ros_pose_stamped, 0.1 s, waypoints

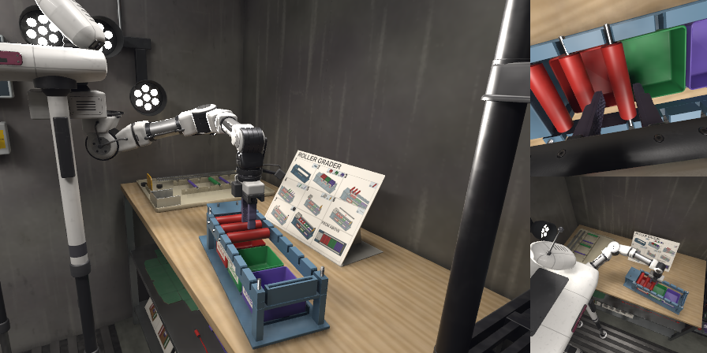R 518 -525 150, 0 -1 -100, -17 -99 1, 39. Base. Camera 91 -1275 516, 52 81 -27, 85 -53 4
pose: {position: {x: 0.5180, y: -0.5249, z: 0.1501}, orientation: {x: 0.996, y: -0.084, z: 0.002, w: 0.003}}
gripper: {position: 0.0392}
base: {forward: 0.0000, left: 0.0000, turn_left: 0.000}

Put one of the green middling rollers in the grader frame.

pose: {position: {x: 0.5402, y: -0.5024, z: 0.1731}, orientation: {x: 0.997, y: -0.083, z: -0.001, w: 0.001}}
gripper: {position: 0.0332}
base: {forward: -0.0002, left: -0.0002, turn_left: 0.000}
